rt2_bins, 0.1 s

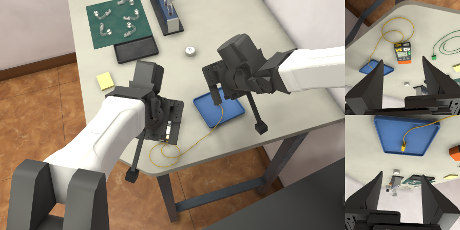R 445 -181 108, 68 -1 -74, 1 100 -1, 75. L 399 47 106, 30 -25 -92, 61 79 -1, 75. Camera 64 112 760, 50 -17 -85, -42 -91 -6

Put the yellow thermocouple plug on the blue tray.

1 128 128 128 128 128 128 0 128 128 128 128 128 128 0
